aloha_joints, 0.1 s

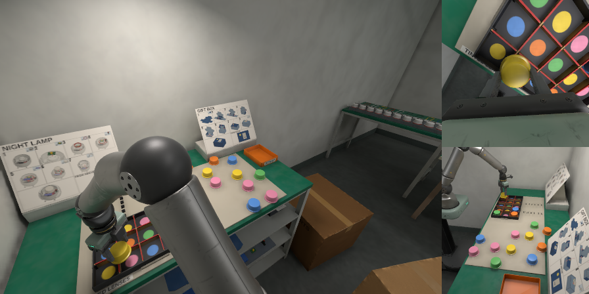R joints -18 28 11 106 -7 47 -12, 484 224 102, 0 0 -100, 70 -71 0, 57. Torso joints 474. Base. Camera 9 103 709, 73 -45 -52, -52 -85 0
[-0.322, 0.487, 0.187, 1.844, -0.124, 0.823, -0.207, 0.51, 0.474, 0.000, 0.000, 0.000]

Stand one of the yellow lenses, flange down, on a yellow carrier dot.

[-0.389, 0.524, 0.191, 1.807, -0.131, 0.822, -0.136, 0.47, 0.474, 0.000, 0.000, 0.000]
